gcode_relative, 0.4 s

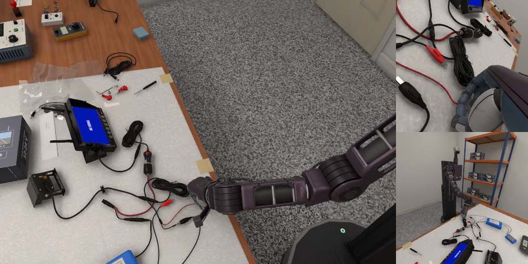R 552 -300 -3, 0 0 -100, 25 -97 0, 0, tips 15 32 90, 16 44 91, 5 37 60, -8 34 54, -18 33 49. Camera 702 62 824, -23 -57 -79, -94 34 2

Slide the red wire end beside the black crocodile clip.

G91 G1 X0.7 Y0.7 Z2.8 A0.1 B0.0 C7.8 S0.0
M100 (thumb) 0.1 1.2 0.4
M100 (index) -0.1 -0.9 0.3
M100 (middle) 0.0 0.1 -2.5
M100 (ring) 0.1 -0.1 -2.3
M100 (little) 0.1 0.1 -2.8
